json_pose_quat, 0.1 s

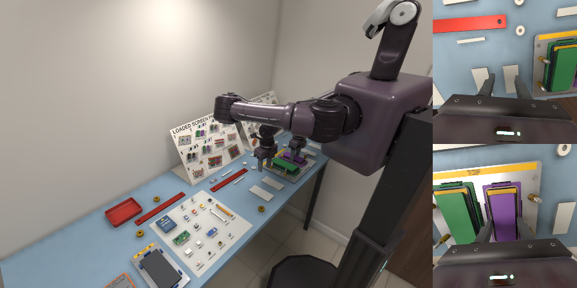R 415 -167 41, 0 0 -100, 20 -98 0, 53. L 390 99 90, -1 0 -100, 0 -100 0, 44. Base. Camera -250 796 774, 72 -47 -51, -55 -83 -1
{"right": {"position": [0.415, -0.167, 0.041], "rotation": [0.001, 0.995, 0.102, -0.001], "gripper": 0.053}, "left": {"position": [0.390, 0.099, 0.090], "rotation": [0.002, 1.000, 0.001, -0.003], "gripper": 0.044}, "base": [0.000, 0.000, 0.000]}

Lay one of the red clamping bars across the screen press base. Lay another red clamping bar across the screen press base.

{"right": {"position": [0.415, -0.167, 0.051], "rotation": [0.000, 0.995, 0.102, -0.001], "gripper": 0.043}, "left": {"position": [0.394, 0.107, 0.090], "rotation": [-0.002, 1.000, 0.023, -0.001]}}
